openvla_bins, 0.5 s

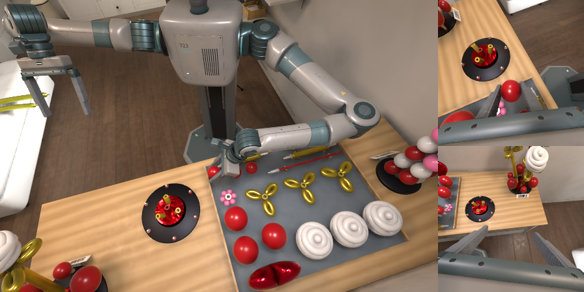R -501 -113 674, 6 88 48, -100 5 4, 128. L -25 111 823, -45 47 76, -1 -85 52, 51. Base. Camera 882, -6 -52 -85

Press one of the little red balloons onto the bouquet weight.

128 128 128 128 128 128 255 53 171 95 128 128 128 97 128 128 128
